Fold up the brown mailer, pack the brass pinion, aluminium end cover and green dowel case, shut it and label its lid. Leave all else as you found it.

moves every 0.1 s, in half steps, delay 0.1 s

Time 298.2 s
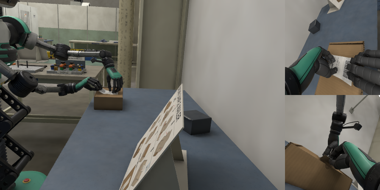C515 R441583590591542503542409502000t515541624i521552624m504552625r487550621l473550609e369562507 L460582588494600505431492572019t515471624i520437625m504436624r487435621l472433610e371536638

Lt501499500i501497501
L496514502m499498502
L496518502i501496501
L496522502t501498500
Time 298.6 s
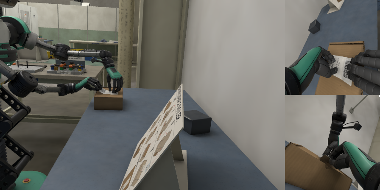C515 R441583590591542503542409502000t514541624i520552624m504552625r487550621l473550609e369562507 L460582588495600505431493572019t515472624i521438625m504437625r487435621l472433610e371536638

L496524504502500502500t501498500i500495501
Rt500510496i500496498m500496498r501497499 Lm500497502
Lt501497500
L496526504i500494501m500496502
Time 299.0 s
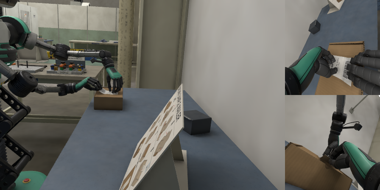C515 R441583590591542503542409502000t515541624i520552624m504552625r487550621l473550609e369562507 L460583587495600505431493572019t514472625i521438625m504437625r487435621l472433610e371536638

hold
Li500494502
L498526504t502497499i500494502
Li500493502m500495502
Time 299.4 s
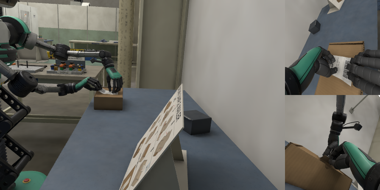C515 R441583590591542503542409502000t515540624i521552624m504552625r488549621l473550609e369562507 L460583588495600505431493572019t515471625i521437625m504437625r487435621l472433610e371536638

Ri500497499r501496498
hold
R502500500t500508498i500498500m501497499r500497499 Lt501499500i500492502
R504496500500500504500t500503500i500499500m500499500r500499500 Lt501500500m501494502
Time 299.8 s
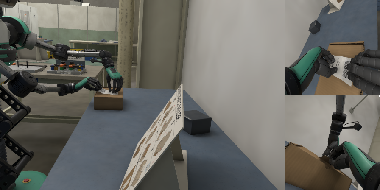C515 R441582590591542503542409502000t515540624i521552624m504552625r488549621l473550609e369562507 L460583588495600505431493572017t515469624i521437625m504437625r487435621l472433610e371536638

R508492500500500506500t500499500i500501500m500501500r500501500l500501500
R510488498502500508500r500502500l500502500 Li500491502
R510490498502500508500t500498499i500502499m500502499r500503500l500503500
R510490500500500508500t500498500i500503500m500503500r500503500l500503500 Lt501501501m500494503
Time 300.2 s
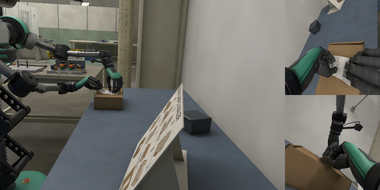C515 R442581590589546503546411501000t515538625i521553624m504553625r488550621l473552609e370561506 L460583587495600505431493572018t515469624i521437625m505436625r487435621l472433610e371536638

R508494500500500506500t499494499i500507500m500508500r500507500l500506500 Li500490503
Rt499493499i500507501m500508500r500508500l500510500 Lm499494503
Rt500494499r500509500 Lt501502500
R502502500500500504500t500496500i500503501m500503500r500506500l500507500 Li500489502
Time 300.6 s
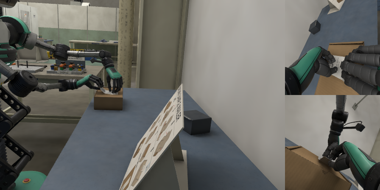C515 R442580590587548503548412501014t515531624i521560624m504560625r488558621l473560609e370561505 L460582587496600505431494572017t515469625i521437625m504436625r487435621l472433610e371536638

R504502500499502516500t500498500
R506500500499502528500e512490493 Lt500502500i500488502
R506500500498500534500e523480489 Lm499493502
R504498498498500536500t500501500i500501500e529474489 Li501488502
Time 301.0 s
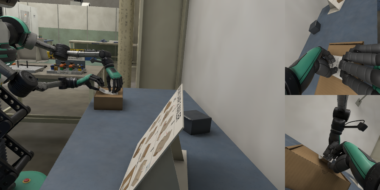C515 R442580590583556502556417501019t515528624i521561625m504562625r488562621l473564609e371561505 L460582587496600505431494572019t516470624i521437625m504436625r487435621l472433610e371536638

R500500498500500536500t500502500e524474491
R496500500500500534500t499502500 Lt499502500i501487502
R490498502499500526500t499502500
R490500500499500518500 Lt499500500m500494503
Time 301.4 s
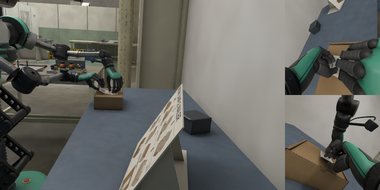C515 R441580590567574502574433502017t515530624i521562625m504562625r488563621l473565609e376556503 L460583587495600505431493572020t516471624i521437625m504435625r487435621l472433610e371536638

R492500500499500512500 Lt500498500i500494502m500497502
R496502500500500510500 Lt501491498i500502500m500501500
R494500500 Lt501484496i500507498m500504499
R492500500 Lt499501501i500497501m500499501
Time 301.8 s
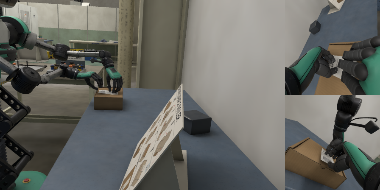C515 R439580589559581502581441503016t515531624i521562625m504562625r488563621l473565609e375556503 L460583587496600505431494572015t516467623i521438625m504437625r487435621l472433610e371536638

R490498500
R488498501 L494524510i500493502
R488498501 L494526510i500492502m500495502
R492500502 L496528508t500503500
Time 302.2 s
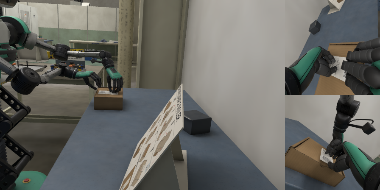C515 R436579589559581502581441503016t515531624i521562625m504562625r488563621l473565609e375557502 L460583587496600505431494572016t515469625i521439624m504437624r487435621l472433610e371536638

R494500500 Lt501503500i501493502
Li501492503
Lt501503500m501496503
Li500491503
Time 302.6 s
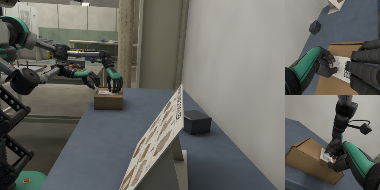C515 R434579589559581502581441503016t515531624i521562625m504562625r488563621l473565609e375557502 L460583587496600505431494572019t515471624i521438624m504437624r487435621l472433610e371536638

Lt500499500
Li500490502m500496502
hold
R504502502
R506504502 Li500489503m500495503
hold
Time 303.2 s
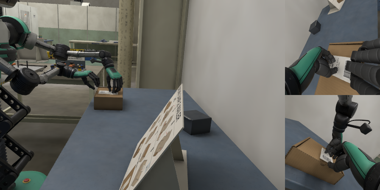C515 R434579589559581502581441503016t515531624i521562625m504562625r488563621l473565609e375557502 L460583587496600505431494572019t515471624i521438625m504436625r487435621l472433610e371536638

R506504500 Li500488503m499495503
hold
Li500488502
Li501487502
R503496484500498504500 L498526506
R498482452500494508500e511496438 L496518506
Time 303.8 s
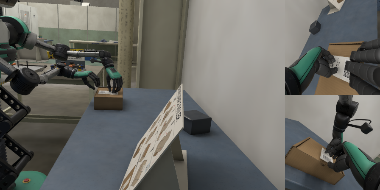C515 R435579589559581502581441503016t515531624i521562625m504562625r488563621l473565609e375557502 L460583587496600505431494572019t515471624i521438625m504436625r487435621l472433610e371536638

R494470424500490510500e513494406 L494510504506500506500i501487502
R490466413499486512500e507490394 L494502504506500506500
R488466413499486512500e499488398 L492496502m500498501
R488464413499486512500e495482400 L492490502504500504500i500495501
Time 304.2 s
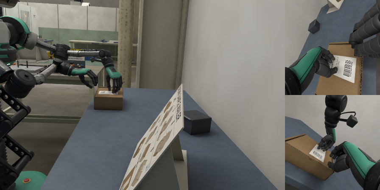C515 R433574575553584506584446509016t515531624i521562625m504562625r488563621l473565609e377557487 L459582588494600507431491572026t515471624i521428627m503432627r487435621l472433610e371536639

R496462412499492512500t500494500i500506500m500507500r500507500l500507500e492478408 L486486499i500500501m501501499
R513460406499502514500t500488500i500512500m500512500r500511500l500512500e492472420 L476488499502498502500i500507499m500503498
R527460401501510518500r500511500e493470432 L466494498500494502500i500510498m500503498
R531460399501512518500e491468435 L464500498500494500500m500503499
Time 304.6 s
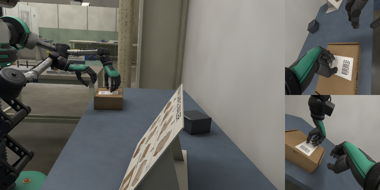C515 R434565554544589507589455511036t515522624i521572625m504572625r488572621l473575609e375551465 L454580588492599508430489571023t515471625i522431627m504434626r487435621l472433610e369535642

R531460399501512518500e489468437 L464502498500494500500i499504499
R531458401501512518500e489464441 L464498496500496500500
R531460401501512518500 L464498496500496502500
R531460399501512518500 L464500498500496500500i500501500
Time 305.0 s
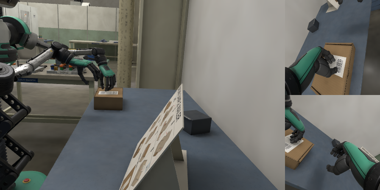C515 R439559537535594505594465504040t515519624i521574625m504574625r488575621l473576609e373546456 L448580587492599508428489568020t515471625i521435626m504436625r487435621l472433610e366536646

R531460399501512518500 L472504499500496500500
R531460399501512518500 L482510499
R533460401501512518500 L490516500
R533460399501512518500e490462467 L492518500
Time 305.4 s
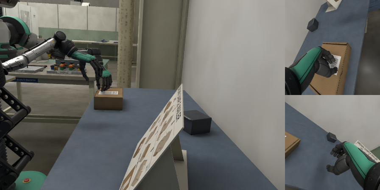C515 R446550515522598503598479496040t515519624i521574625m504574625r488575621l473576609e370538445 L443581587492599508427489567020t515471625i521436626m504436625r487435621l472433610e362537649

R524468421501508514500e491468474 L494516500
R512482459
hold
hold
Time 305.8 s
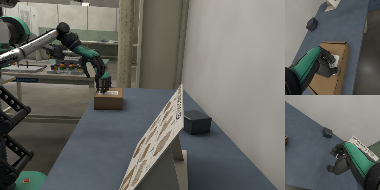C515 R449546504515599504599485492040t515519624i521574625m504574625r488575621l473577609e369534441 L442583587492599508426489567020t515471625i521436625m504436625r487435621l472433610e362538649

R500500502
Li500499500
hold
R498498500
R496498500 Li501499500
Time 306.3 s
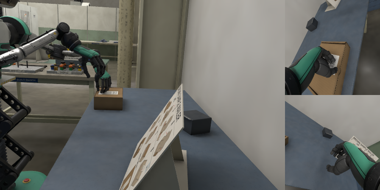C515 R449546504516599503599485492040t515519624i521574625m504574625r488575621l473577609e369534441 L442583587492599508426489567020t515471625i521436625m504436625r487435621l472433610e362538649

hold
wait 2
L502504500
L514504501i500499501
L526506503m500499500
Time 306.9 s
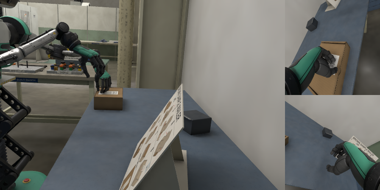C515 R449546504516599503598485492040t515519624i521574625m504574625r488575621l473577609e369533441 L443583587492599508427489567019t515471625i522437625m504437625r487435621l472433610e362538649

L536506504i499497501
L542508504
L544508504i499494501m500498501
L544508504i500493502
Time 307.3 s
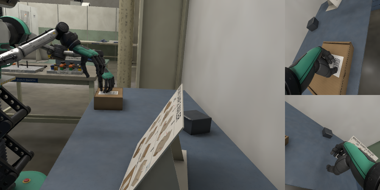C515 R449546504516599503598484492040t515519624i521574625m504574625r488575621l473577609e369533441 L448583587492599507427489567017t515471625i521440624m504437624r487435621l472433610e365538646

L544508504i500492502
L538510504i500491502m499496502
L522510503i500491502
Li500490503
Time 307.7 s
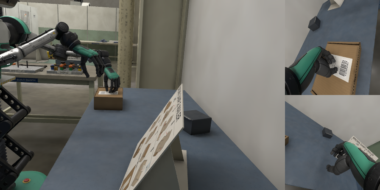C515 R449546504516599503598484492040t515519624i521574625m504574625r488575621l473577609e369533441 L457583587492599507427489567017t515471625i521439624m504438624r487435621l472433610e370537639

L504510504i501489503m500495502
hold
R504500496500502502500 L504510502i501488502m500495502
R514488469502504506500 L506478500500490500500i500488502
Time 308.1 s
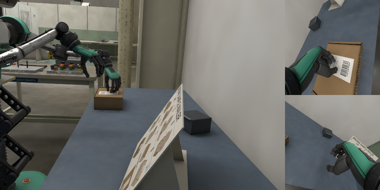C515 R449546504516599503598484492040t515519624i521574625m504574625r488575621l473577609e369533441 L457583588492599507427490567018t515471625i521439625m504436625r487435621l472433610e370537639

R525474431501508512500 L506438500500478498500i500488502
R531462405501510516500 L501420528496474494500i500497500m500499500
R529460397503512518500 L487432563494476490500i500506499m500503499
R527458399503512518500 L477452595495478488500i500508499
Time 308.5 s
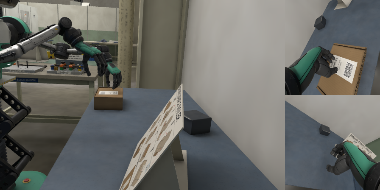C515 R454541491507600503599493487040t515519624i521574625m504574625r488575621l473577609e368529439 L458572591494600505418492557025t515471624i521428627m504432626r487435621l472433610e367534646

R529458403501512518500 L475458603493480486500e436482573
R531460403501510518500 L477462605493480486500
R533462401501510516500 L479462603493480488500
R531462399501512516500 L477462601495480488500
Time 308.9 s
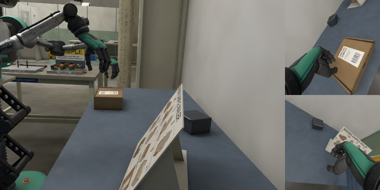C515 R459534474496600505598505480040t515519624i521574625m504574625r488575621l473577609e370524440 L454564608503600501411502546021t515471625i521435626m504435626r487435621l472433610e357531656

R531460399499512516500 L477460601495480488500
R531460399499512516500 L475460601493480488500
R531462403499512516500 L477462599493482488500
R519472431499508512500 L485472569496488490500
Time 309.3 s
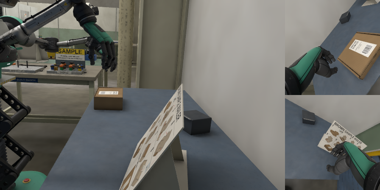C515 R466525451483598507594518472040t515519624i521574625m504574625r488575621l473577609e378512446 L449556630513599496406513531021t515471625i521435626m504435626r487435621l472433610e340525668

L492486532498494496500
R502498492
hold
hold
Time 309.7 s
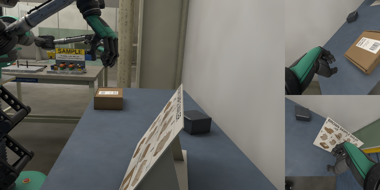C515 R467523445479598507593522470040t515519624i521574625m504574625r488575621l473577609e380509448 L447553637516599496405517527021t515471625i521435626m504435626r487435621l472433610e337524669

L500500500
hold
R500500502
R500500502
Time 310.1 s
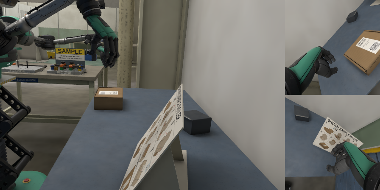C515 R467523445480598507593521470040t515519624i521574625m504574625r488575621l473577609e380509448 L447553637516599496405517527021t515471625i521435626m504435626r487435621l472433610e337524669

hold
hold
B501499500
B504494502
B511485505
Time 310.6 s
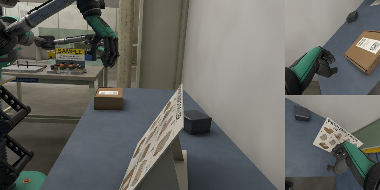C515 R468523445480598506593521469040t515519624i521574625m504574625r488575621l473577609e380509448 L447553637516599496405517527021t515471625i521435626m504435626r487435621l472433610e337524669

R502502496 B518475508
B524466511
B529459513
B534452516
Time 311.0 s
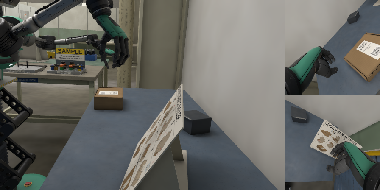C515 R478523439480598506594521472040t515519624i521574625m504574625r488575621l473577609e388509441 L453553630516599496405517525021t515471625i521435626m504435626r487435621l472433610e341524661

B538448517
B540444519
B542443519
B542442519
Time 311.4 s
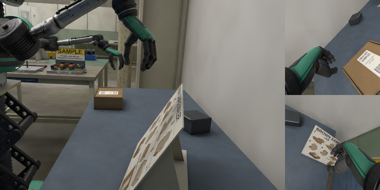C515 R499523427479598505595521476040t515519624i521574625m504574625r488575621l473577609e409509426 L465553617516599497404517520021t515471625i521435626m504435626r487435621l472433610e352524644

B541443518
L500500502 B538446517
B535451516
B531458514
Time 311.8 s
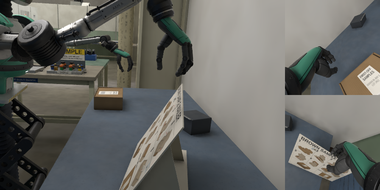C515 R526523414479598504596522482040t515519624i521574625m504574625r488575621l473577609e438509407 L481553602516599498402516515021t515471625i521435626m504435626r487435621l472433610e367524621

B525465512
B519474509
B512483505
hold
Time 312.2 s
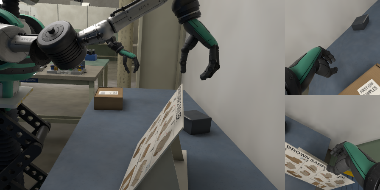C515 R538523409479598504596522484040t515519624i521574625m504574625r488575621l473577609e450509400 L489553596516599499402516512021t515471625i521435626m504435626r487435621l472433610e374524611

hold
hold
hold
hold
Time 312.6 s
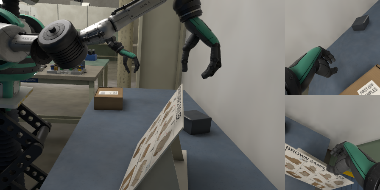C515 R537522410479598503596521484040t515519624i521574625m504574625r488575621l473577609e450509399 L488553596517599498402517512021t515471625i521435626m504435626r487435621l472433610e374524611

hold
hold
hold
hold
